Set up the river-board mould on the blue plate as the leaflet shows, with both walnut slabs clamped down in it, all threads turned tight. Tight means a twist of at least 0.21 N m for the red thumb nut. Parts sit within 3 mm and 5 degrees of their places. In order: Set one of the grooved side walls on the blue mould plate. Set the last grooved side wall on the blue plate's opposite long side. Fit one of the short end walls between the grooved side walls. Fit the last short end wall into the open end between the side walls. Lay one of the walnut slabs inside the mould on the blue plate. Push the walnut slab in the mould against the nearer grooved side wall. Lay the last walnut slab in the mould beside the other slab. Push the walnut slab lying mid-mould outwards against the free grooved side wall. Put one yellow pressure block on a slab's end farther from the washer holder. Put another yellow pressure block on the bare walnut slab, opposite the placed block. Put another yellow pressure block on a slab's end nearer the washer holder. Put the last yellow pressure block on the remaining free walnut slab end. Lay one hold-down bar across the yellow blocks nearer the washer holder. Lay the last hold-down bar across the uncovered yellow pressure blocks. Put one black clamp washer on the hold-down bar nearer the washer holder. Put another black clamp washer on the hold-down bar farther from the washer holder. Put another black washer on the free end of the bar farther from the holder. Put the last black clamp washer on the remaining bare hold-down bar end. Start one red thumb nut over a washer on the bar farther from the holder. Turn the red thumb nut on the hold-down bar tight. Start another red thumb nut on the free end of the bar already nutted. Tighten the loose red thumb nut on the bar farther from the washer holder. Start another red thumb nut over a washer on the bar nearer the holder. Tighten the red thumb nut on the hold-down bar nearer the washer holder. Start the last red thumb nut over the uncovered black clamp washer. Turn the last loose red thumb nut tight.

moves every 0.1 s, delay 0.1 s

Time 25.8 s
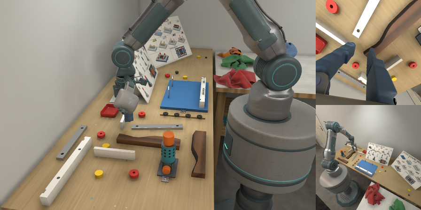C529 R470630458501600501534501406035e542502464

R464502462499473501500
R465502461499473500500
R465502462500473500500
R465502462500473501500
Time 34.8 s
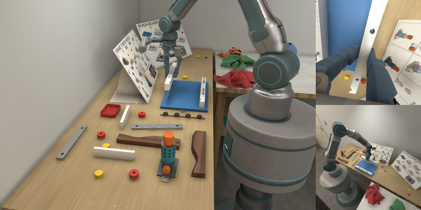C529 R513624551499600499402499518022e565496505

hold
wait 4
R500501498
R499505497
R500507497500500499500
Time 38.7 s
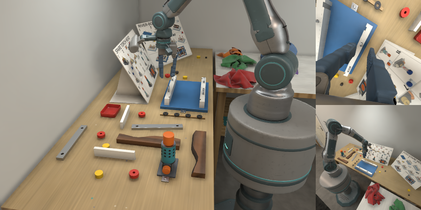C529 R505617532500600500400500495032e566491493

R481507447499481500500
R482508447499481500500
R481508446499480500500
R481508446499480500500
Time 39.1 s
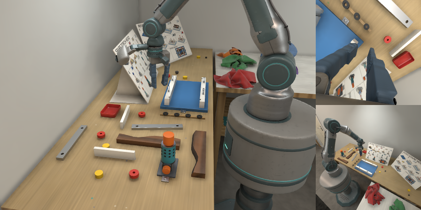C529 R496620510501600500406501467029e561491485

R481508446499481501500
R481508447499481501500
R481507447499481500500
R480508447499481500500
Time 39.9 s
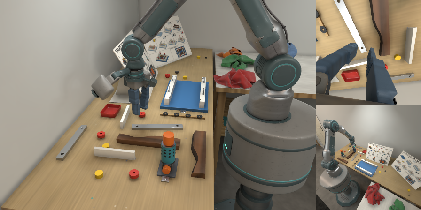C529 R479626464501600501440501420029e548497466

R481508448499481501500
R481508448499481501500
R482508450499481500500
R484507455499483500500
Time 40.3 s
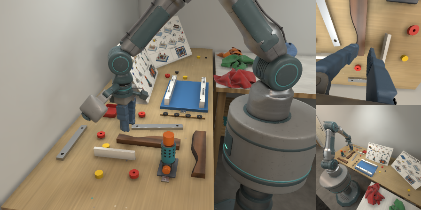C529 R470630441500600501465501406026e541504455

R489508470499489501500
R494508485499494501500
R498505495
R500501498
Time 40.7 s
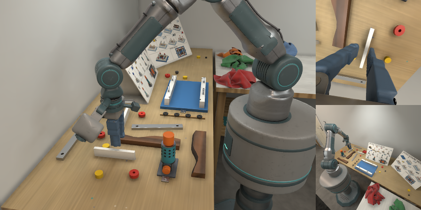C529 R465634427500600501483501401026e536510447

hold
R501499501
hold
hold
hold
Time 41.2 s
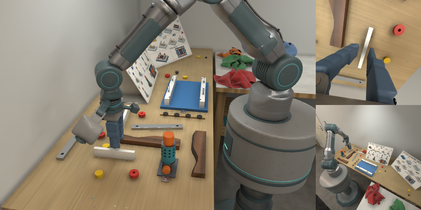C529 R465634426500600500483500401026e535510447

hold
R501499502
hold
R502499502
hold
R501498501
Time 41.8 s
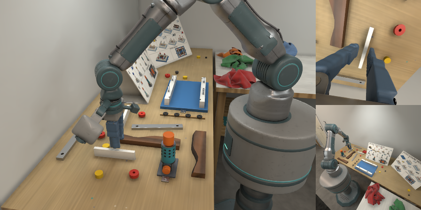C529 R465635426500600500483500401026e535510447

hold
hold
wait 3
R501510500
R501522500
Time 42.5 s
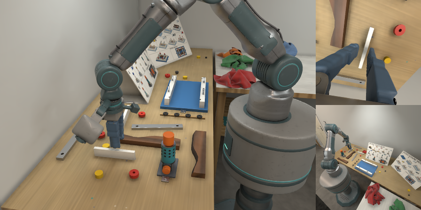C529 R465635426500600500483500401026e535510447

R501527500
R501523501
R502514502
R502506503
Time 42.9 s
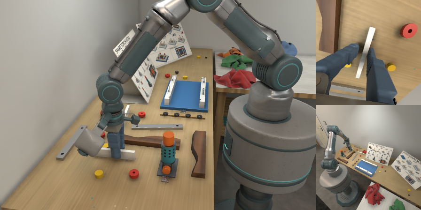C529 R465646426500600500483501401026e531516446

R502501503
hold
hold
R501498501500500500474
hold
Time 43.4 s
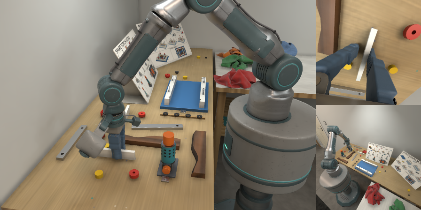C529 R465647427500600500483500401026e530516446

hold
hold
R501499500
hold
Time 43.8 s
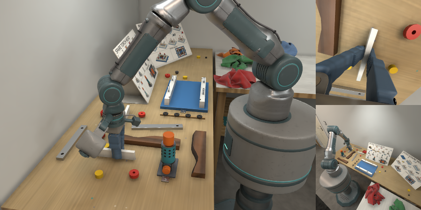C529 R465647427500600500483500401011e530516446

hold
hold
R502486502
R504474505
R511472515
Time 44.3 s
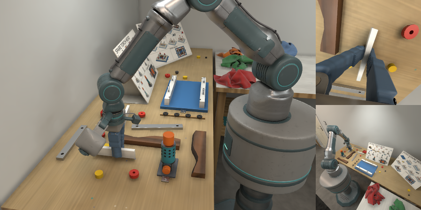C529 R465644427500600500483500401011e531515446

R520479526
R527486536
R531492541
R533495543
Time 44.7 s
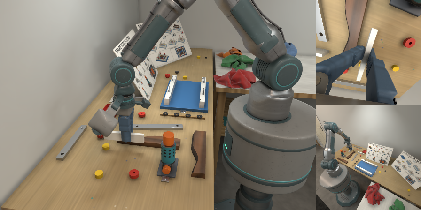C529 R474636439500600500483500401011e539506453

R533496543500501499500
R533495543
R533495543
R533495543
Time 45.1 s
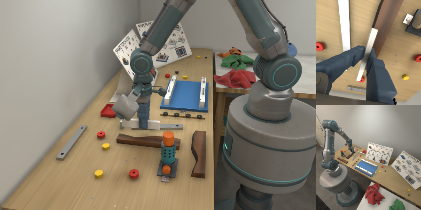C529 R488635458500600499483499402011e548498462

R532496543
R532496543
R533495543500500500500
R533495543
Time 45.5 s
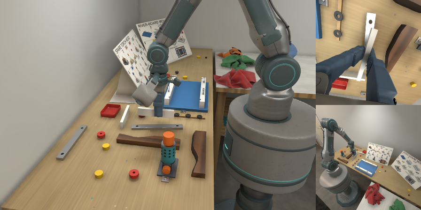C529 R502633477500600499483499402011e556492471

R533496543
R532496543
R532495543501501499500
R533495543
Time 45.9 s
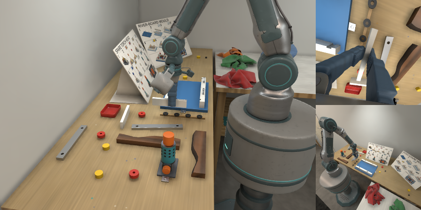C529 R516632495499600498483498402011e565489480

R532496542
R529496539
R525497533
R517503522
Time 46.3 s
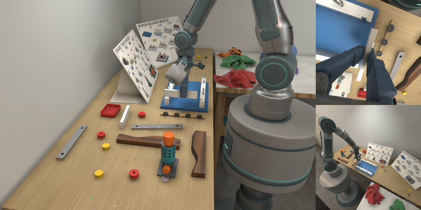C529 R529630513499600498482498402011e573487486

R508508511
R503506503
R501501501
R501499500
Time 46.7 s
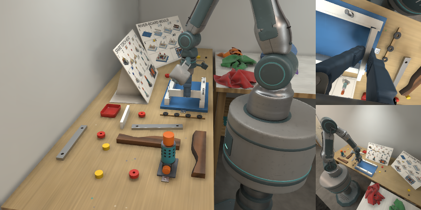C529 R533633517500600499482499402011e573488490

hold
hold
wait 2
R500499497
hold
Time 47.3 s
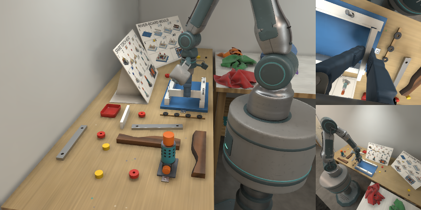C529 R533633518500600499482499402011e573488490

hold
hold
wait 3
R502497500499500496500
R504497500498500493500
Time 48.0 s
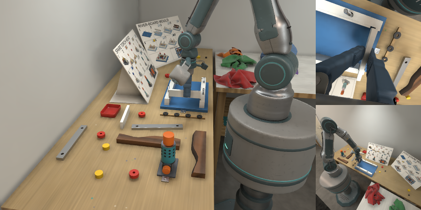C529 R533633517500600499482499402011e573488490

R503501500
R501505499
R500505499
R499502499
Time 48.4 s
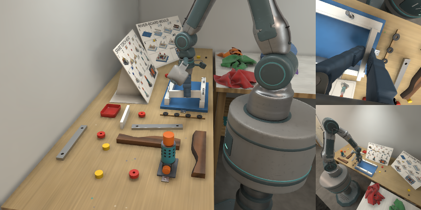C529 R533634517507600497482498402011e570489492

R499503499501500504500
R500504499501500507500
R501502500501500505500
hold
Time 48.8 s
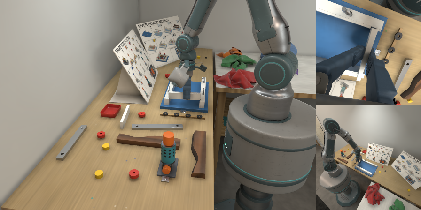C529 R533636517502600498482498402011e570489492

R501499499
hold
R501499499
hold
R501504499
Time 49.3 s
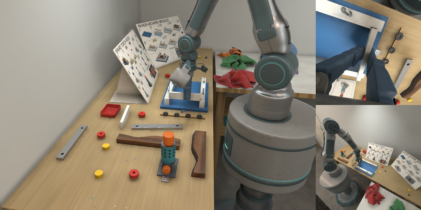C529 R533637517500600498482499402011e570489492

R502514499
R502517499
R502512499
R502505499
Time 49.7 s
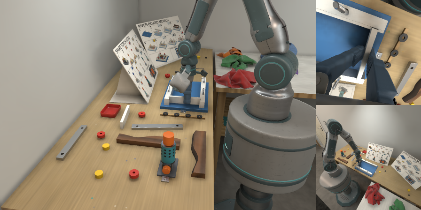C529 R533642517501600498482499402011e566492495

hold
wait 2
R500499499500500500510
hold
hold
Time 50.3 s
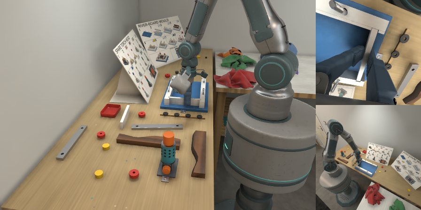C529 R533643517500600498482499402011e565493496

hold
hold
hold
R501490498
R501479497
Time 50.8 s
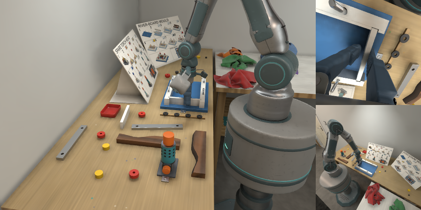C529 R533643517500600498482499402021e565493496

R501465497
R500457498
R500462499
R501473500
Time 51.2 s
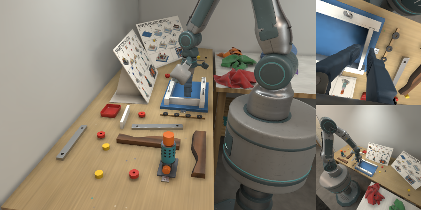C529 R533630517500600499482499402021e576486488

R501486500
hold
R500499499
hold
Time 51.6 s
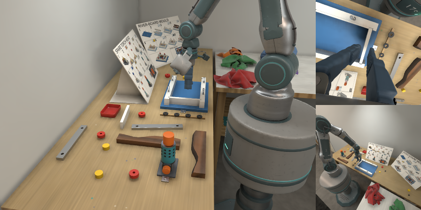C529 R533623517500600498482498402021e581484484

B500499500
B497494500
B491483500
B485471500
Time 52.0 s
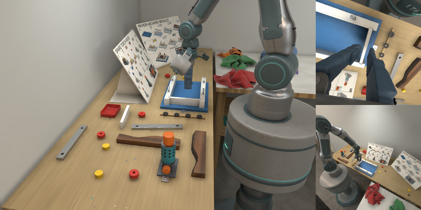C529 R533623517501600499482499402021e582484485

B479461500
B475454500
B473448500
B472445500
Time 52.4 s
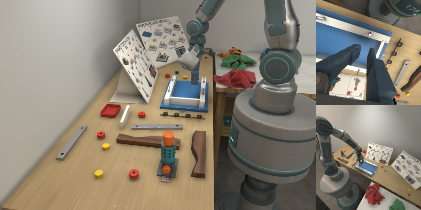C529 R544623532500600499482499402021e592484500

B471446500
B473449500
B476455500
B480463499
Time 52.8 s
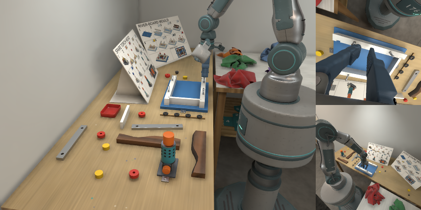C529 R560623554500600498482498402021e607484521

B486473499
B492485500
hold
hold
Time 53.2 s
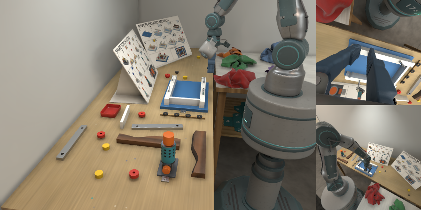C529 R568623565500600498482498402021e615484533

hold
R502499501
hold
hold
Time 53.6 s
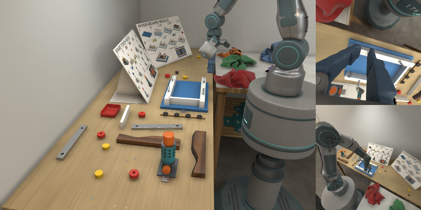C529 R567623565500600498482498402021e615484533

hold
R498490497500498500500
R492483493500496500500
R480488485500491500500
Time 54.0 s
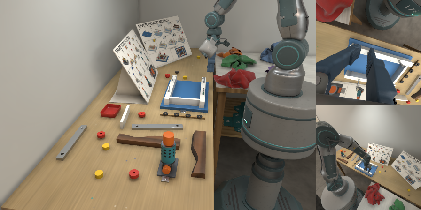C529 R567620564500600498484498401021e616484532

R468499476500485500500
R459505471500480500500
R456506468500479501500
R455506467500479501500
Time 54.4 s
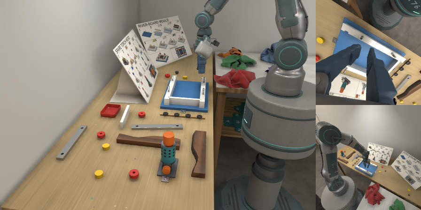C529 R552620554501600499508499400021e610485530

R455506467500478501503
R455506468499478501500
R455505468499478501500
R454505468499478501500
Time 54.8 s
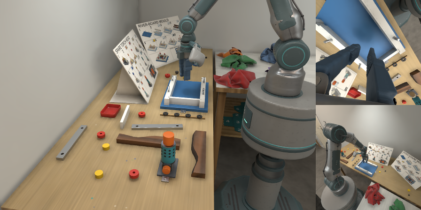C529 R532623540501600500539499408024e597490527

R454506467499479501500
R455506468500479501500
R455506468500478501500
R454506468499478501500
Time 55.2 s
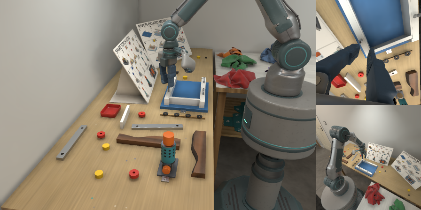C529 R512626526501600501567499426024e583497521

R454506468499479501500
R455506469500479501500
R455506469500478501500
R455506469499478501500
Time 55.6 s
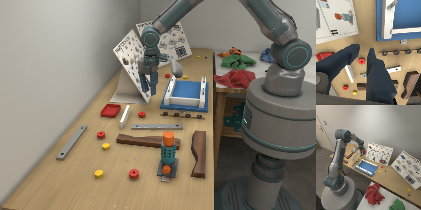C529 R491629512501600501587499452024e569508515

R455505469499479501503
R458505470500480501500
R462506473500482501500
R474507482499488501500
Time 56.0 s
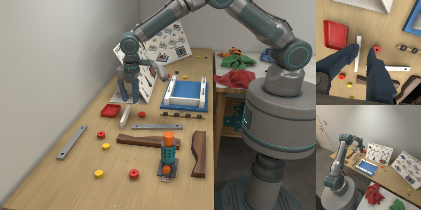C529 R472632498501600501598499481027e557522508

R486507492499494502500
R495503498499497502500
R499500499
hold
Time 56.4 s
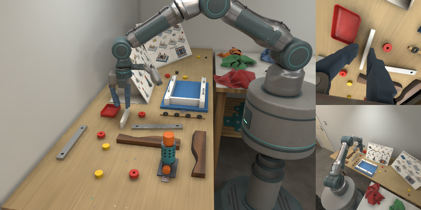C529 R466634494500600500600500491027e552531506

hold
hold
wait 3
R502498503
hold
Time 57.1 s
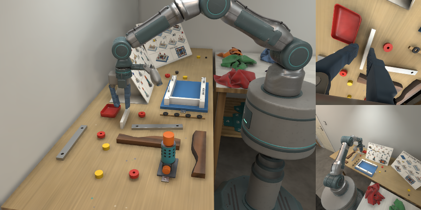C529 R466635494500600500600500491027e552531506

hold
hold
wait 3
R504506498
R507513496501500500500
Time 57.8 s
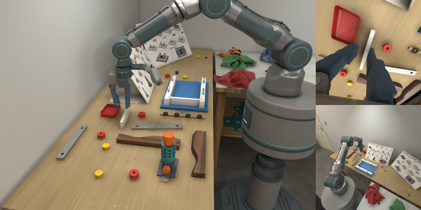C529 R466634495500600500600500491027e552530506

R505517497
R502516499500500500500
R501516501
R501514501
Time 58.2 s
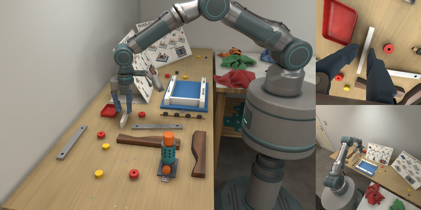C529 R467642493500600501600500491027e551533505

R500510501
R499505501
R499501501
hold
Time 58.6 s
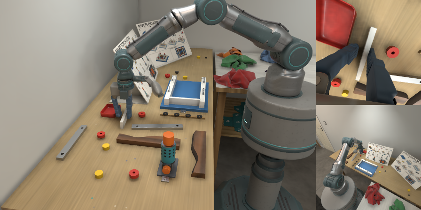C529 R467647494500600500600500491027e549536505

R501498501
R501498501500500500473
hold
hold
hold
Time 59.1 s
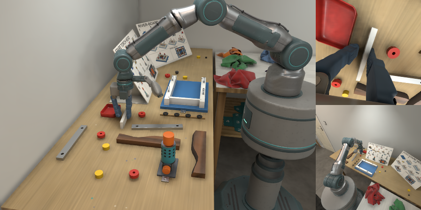C529 R466647494500600500600500491019e549536505

hold
hold
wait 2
R501485501
R503470502500501500500
